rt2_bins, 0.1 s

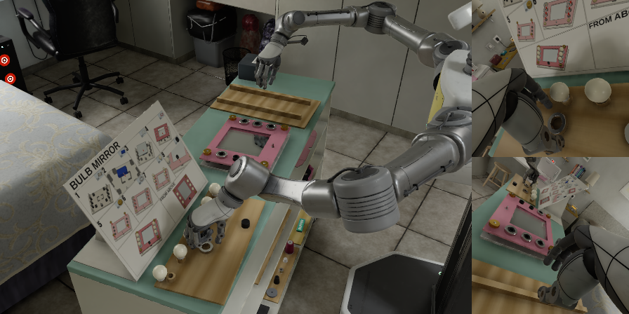R 696 -250 947, 6 16 -98, 30 94 17, 36, tips 14 25 134, 26 77 136, 6 76 135, -11 44 71. L 625 491 855, 1 1 -100, -76 -65 -1, 32, tips 13 -17 134, 16 -82 136, 7 -47 80, -11 -44 71. Base. Camera 242 1255 1740, 29 -76 -59, -93 -36 -1

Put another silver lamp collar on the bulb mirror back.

0 128 128 128 128 128 128 165 128 128 128 128 128 128 128 128 128 128 128 128 128 128 126 128 128 128 190 128 128 128 128 129 128 128 128 128 128 128 128 128 128 128
